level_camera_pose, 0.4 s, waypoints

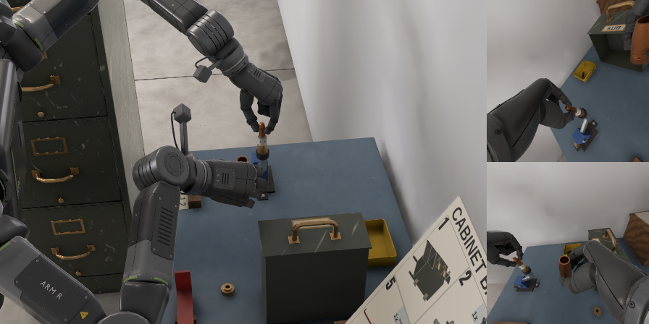R -31 955 1127, 12 70 71, 98 0 -17, 20, tips 16 29 124, 21 64 126, 4 64 125, -12 59 122, -28 61 110. L 8 974 1302, 0 100 1, -95 0 31, 0, tips 15 -36 124, 16 -59 125, 7 -44 64, -9 -41 57, -21 -40 52. Base. Camera 1185, -2 63 77, 100 3 0
R492739532512570571598500483020t500500500i500500500m500500500r500500500l500500500 L502743576500600501405500531000t500500500i500500500m500500500r500500500l500500500 B500500500

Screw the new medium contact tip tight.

R492739532512570571599500483004t501515496i499489497m501495498 L502743575500600500446500584001t501489496i502512496m500500499l500499499
